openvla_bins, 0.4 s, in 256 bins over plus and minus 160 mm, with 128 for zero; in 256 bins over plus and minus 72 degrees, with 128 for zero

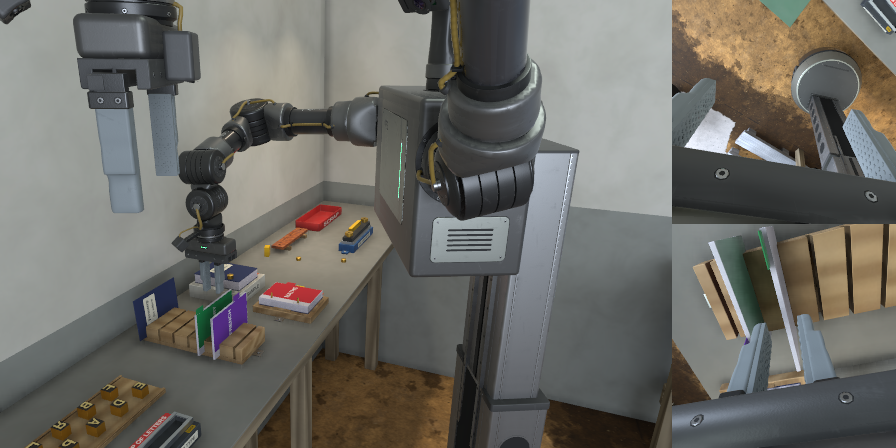R -290 147 1171, -1 95 31, -93 -12 33, 24. L -154 -39 410, -2 95 31, -8 -31 95, 110. Base. Camera 668, 2 -95 -31

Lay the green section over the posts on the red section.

128 152 136 128 128 128 56 128 128 128 128 128 128 255 128 128 128
